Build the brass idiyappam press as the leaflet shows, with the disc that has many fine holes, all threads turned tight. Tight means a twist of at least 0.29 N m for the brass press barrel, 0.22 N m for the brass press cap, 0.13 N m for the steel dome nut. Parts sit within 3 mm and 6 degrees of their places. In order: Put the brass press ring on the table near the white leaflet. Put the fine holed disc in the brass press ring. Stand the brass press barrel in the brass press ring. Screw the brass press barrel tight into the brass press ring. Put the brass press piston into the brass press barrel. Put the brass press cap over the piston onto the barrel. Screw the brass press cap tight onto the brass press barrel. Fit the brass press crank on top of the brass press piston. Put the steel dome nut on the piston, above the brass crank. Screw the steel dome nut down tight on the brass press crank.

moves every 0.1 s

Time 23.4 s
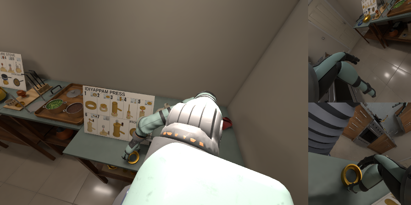C544 R475661316500600500421500438064t513501605i520578606m505578606e557587344 L365597212500600500591500459081t513510603i518411604m503410605e411572134 E434544

R499498498t500490499
R500499498
R500499498
hold
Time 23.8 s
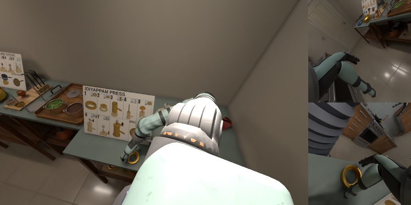C544 R475661315500600500421500438081t513491604i521587605m505588605e557588344 L365597212500600500591500459081t513510603i518411604m503410605e411572134 E434544

hold
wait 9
R501499500
R502500500
hold
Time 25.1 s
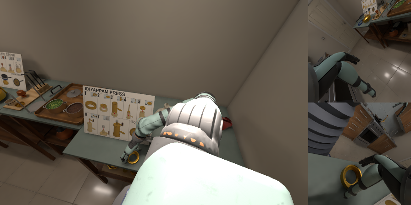C544 R475661315500600500421500438081t513491604i520587605m505588605e557588344 L365597212500600500591500459081t513510603i518411604m503410605e411572134 E434544

hold
hold
R500500500
R500503500
R501507500
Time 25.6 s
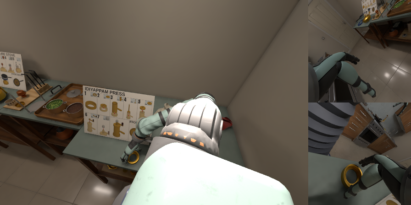C544 R475662315500600500421500438081t513491604i520587605m505588605e557589343 L365597212500600500591500459081t513510603i518411604m503410605e411572134 E434544

R501510500499500500500
R501508500
R501504500
R500501499
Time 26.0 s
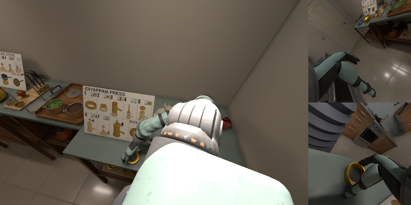C544 R475666315500600499421500438081t513491604i520587605m505588605e557591342 L365597212500600500591500459081t513510603i518411604m503410605e411572134 E434544

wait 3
Rt500507501i500495501m500496500
hold
Rt500506500i500496500m500495500
R501499500t500504500i500497500m500495500
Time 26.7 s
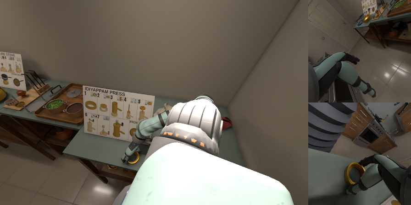C544 R475666315500600499421500438072t513498605i520582606m505584605e556591342 L365597212500600500591500459081t513510603i518411604m503410605e411572134 E434544

Rt500503500m500495500
Rt500504500i500497500m500495500
Rt500504500m500495500
Rt500504500i500497500m500499500
Rt500504500i499500500m500498500
Rt500513501i499496501m500494500
Rt500521499i499492501m500489499
Rt500522499i499490501m500489499
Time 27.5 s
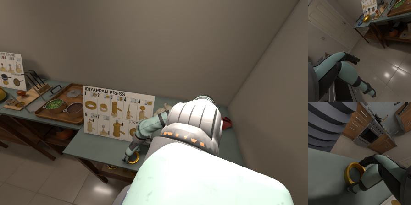C544 R475666315500600499421500438062t513504605i520579606m505578605e556591342 L365597212500600500591500459081t513510603i518411604m503410605e411572134 E434544

Ri499489500m500488498
Rt501521498m500488499
hold
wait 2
R501496500
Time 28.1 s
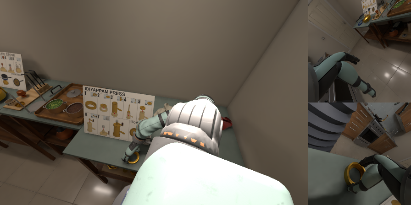C544 R475666315500600499421500438062t513504605i520578606m505578605e556591342 L365597212500600500591500459081t513510603i518411604m503410605e411572134 E434544

R501494500
R500495502
R500496504
R500498504
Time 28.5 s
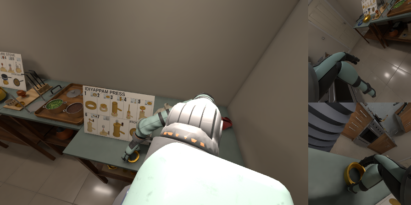C544 R475665317500600499421500438062t513504605i520578606m505578605e556590343 L365597212500600500591500459081t513510603i518411604m503410605e411572134 E434544

R501501503
R501502501
R501501500
hold
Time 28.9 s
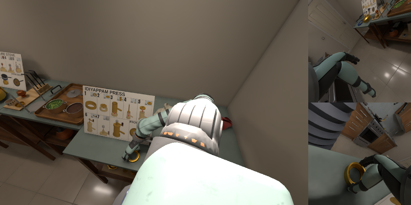C544 R475666317500600499421500438062t513504605i520578606m505578605e556590343 L365597212500600500591500459081t513510603i518411604m503410605e411572134 E434544

hold
R501499499t500516500i500493501m500491500
Rt500505500i500498500m500497500
R501494499t500499500i500501500m500501500
R500487499t500499500i500501500m500501500
R497477499t500499500i500502500m500502500
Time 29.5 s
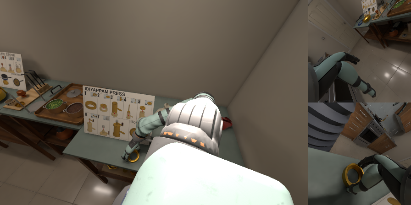C544 R475662317500600499421500438065t513502605i520580606m505579605e556588344 L365597212500600500591500459081t513510603i518411604m503410605e411572134 E434544

R492469496t500498500i500502500m500502500
R477470491t500492500i500507500m500507500e485502507
R462475486i500505500m500505500
R454479483i500502500
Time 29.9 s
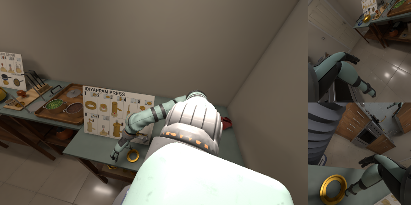C544 R462651313500600500421500438079t513494605i520586605m505585605e549589347 L365597212500600500591500459081t513510603i518411604m503410605e411572134 E434544

R452482482
R452483482
R453483482
R454483482
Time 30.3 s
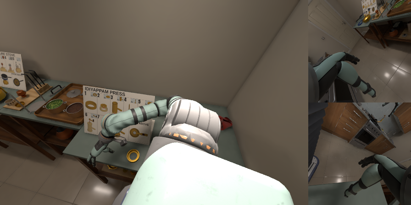C544 R440644305501600499421500438079t513494605i520585606m505585605e528598348 L365597212500600500591500459081t513510603i518411604m503410605e411572134 E434544

R458483483e453511493
R469487488
R481492492
R492495496
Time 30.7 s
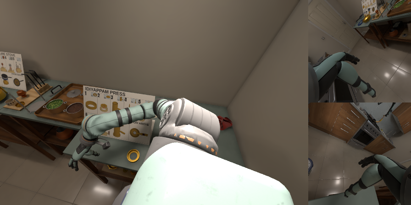C544 R428640300500600499421500438079t513494605i520585606m505585605e512601346 L365597212500600500591500459081t513510603i518411604m503410605e412572134 E434544

hold
hold
hold
hold
hold
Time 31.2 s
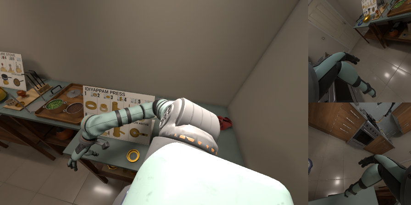C544 R428639300500600499421500438079t513494605i520585606m505585605e511601346 L365597212500600500591500459081t513510603i518411604m503410605e411572134 E434544

B500500498
B500502493
B501504486
B501505478
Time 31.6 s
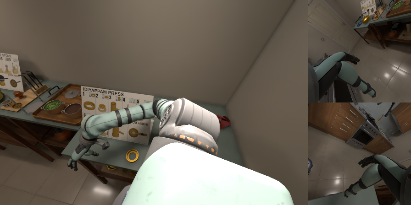C544 R428639300500600499421500438079t513494605i520585606m505585605e511601346 L365597211500600500591500459081t513510603i518411604m503410605e411572134 E434544

B501507470
B501509463
B502510457
B503511451
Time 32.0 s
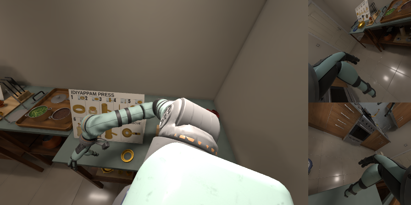C544 R428639300500600499421500438079t513494605i520585606m505585605e511601346 L365597212500600500591500459081t513510603i518411604m503410605e411572134 E434544

B503513445
B503515439
B503515434
B503516430
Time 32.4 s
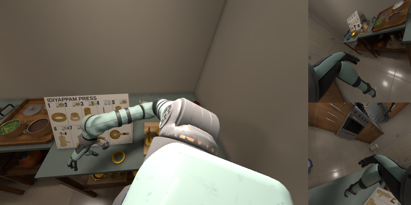C544 R428639300500600499421500438079t513494605i520585606m505585605e511601346 L365597212500600500591500459081t513510603i518411604m503410605e411572134 E434544

R501499500 B504517426
B504518423
B504519421
B504519420
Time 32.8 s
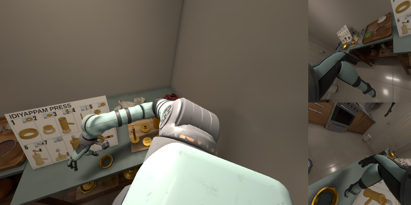C544 R428640300500600499421500438079t513494605i520585606m505585605e511601346 L365597212500600500591500459081t513510603i518411604m503410605e411572134 E434544

B504519419
B504519418
B505519419
B505518420
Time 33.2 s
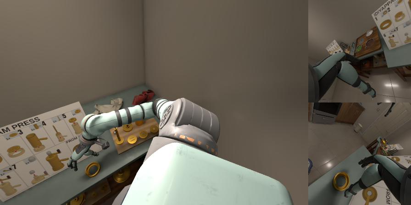C544 R428639300500600499421500438079t513494605i520585606m505585605e511601346 L365597212500600500591500459081t513510603i518411604m503410605e411572134 E434544

B504518423
B503517426
B503517429
B504516432
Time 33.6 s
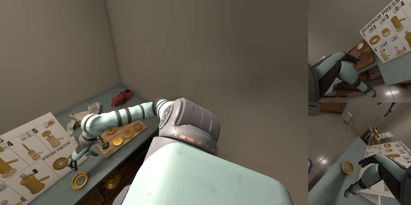C544 R428640300500600499421500438079t513494605i520585606m505585605e511601346 L365597212500600500591500459081t513510603i518411604m503410605e411572134 E434544

B503515437
B503513443
B503512449
B502511455
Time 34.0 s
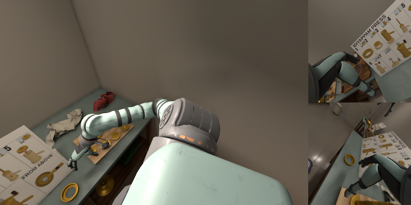C544 R428640300500600499421500438079t513494605i520585606m505585605e511601346 L365597212500600500591500459081t513510603i518411604m503410605e411572134 E434544

B501509461
B501507468
B501506475
B501504482
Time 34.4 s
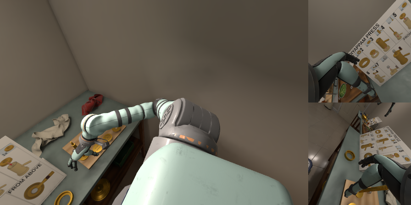C544 R428640300500600499421500438079t513494605i520585606m505585605e511601346 L365597212500600500591500459081t513510603i518411604m503410605e411572134 E434544

B501502490
hold
hold
hold
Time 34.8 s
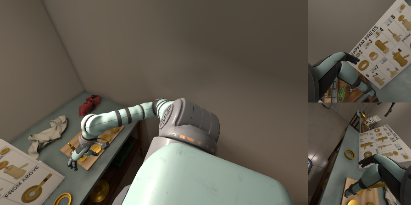C544 R428640300500600499421500438079t513494605i520585606m505585605e511601346 L365597212500600500591500459081t513510603i518411604m503410605e411572134 E434544

hold
hold
hold
hold
hold
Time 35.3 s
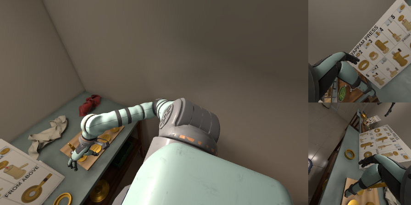C544 R428640300500600499421500438079t513494605i520585606m505585605e511601346 L365597212500600500591500459081t513510603i518411604m503410605e411572134 E434544

hold
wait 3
E504500
E522504
E552510
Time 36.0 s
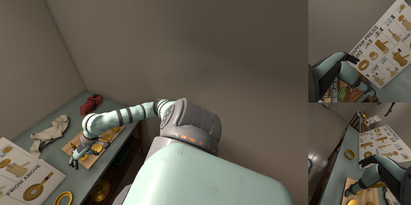C544 R430639302500600499420500440079t513494605i520585606m505585605e514601346 L364597215500600500590500457081t513510603i518411604m503410605e409572136 E435544

E586517
E614523
E630526
E632526
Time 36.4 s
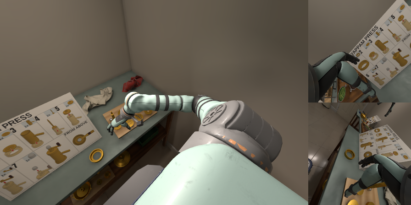C550 R466638326500600499402500480079t513494605i520585606m505585605e562599329 L370595275500600500563500423081t513510603i518411604m503410605e377570185 E460549

E618523
E591518
E555511
hold
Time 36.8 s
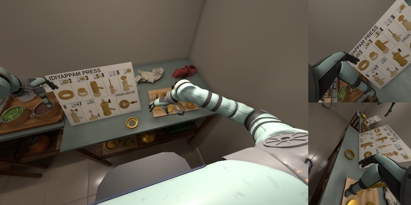C555 R510636332500600500403500524079t513494605i520585606m505585605e597597295 L401594327500600500525500403081t513510603i518411604m503410605e369568242 E486554

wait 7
Li501500500m501500500
Li502500500
Lm502500500
hold
